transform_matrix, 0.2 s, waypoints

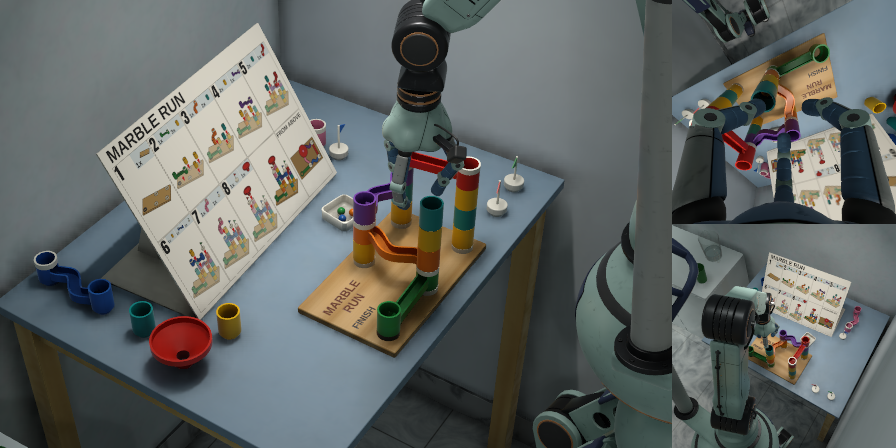R 303 136 219, 0 0 -100, 77 64 0, 48, tips 0 -32 146, 27 16 146, -27 16 146. Base. Camera -365 1183 1202, 47 -60 -65, -80 -61 -1
matrix: -0.641 0.767 0.005 0.303 0.767 0.641 0.002 0.136 -0.002 0.005 -1.000 0.219; gripper: 0.048; thumb: 0.000 -0.032 0.146; index: 0.027 0.016 0.146; middle: -0.027 0.016 0.146
base: 0.000 0.000 0.000

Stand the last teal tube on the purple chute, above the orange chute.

matrix: -0.640 0.768 0.004 0.303 0.768 0.640 0.000 0.137 -0.002 0.003 -1.000 0.218; thumb: 0.000 -0.032 0.147; index: 0.027 0.016 0.147; middle: -0.028 0.016 0.147
base: 0.020 0.027 0.000
